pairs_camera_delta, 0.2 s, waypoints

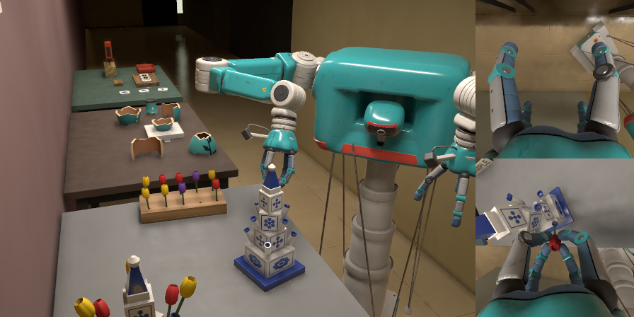R 91 58 1085, -15 99 -1, 62 10 78, 17, tips 0 -15 123, 15 0 123, 0 16 123, -15 0 124. L 433 89 871, 0 92 40, -89 -18 41, 126, tips 0 73 123, 73 0 123, 0 -73 123, -73 0 123. Base. Camera 679, 0 -92 -40

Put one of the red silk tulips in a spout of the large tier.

R: position x=-2 y=+24 z=+0 rotation rx=+0.2 ry=+0.0 rz=-0.3 grip=-14 thumb thumb_x=+0 thumb_y=+3 thumb_z=-1 index index_x=-5 index_y=+0 index_z=-2 middle middle_x=+0 middle_y=-4 middle_z=-2 ring ring_x=+5 ring_y=+0 ring_z=-2 | L: position x=+0 y=-1 z=+0 rotation rx=-0.1 ry=+0.0 rz=+0.0 | base forward=+0 left=+0 turn_left=+0.0
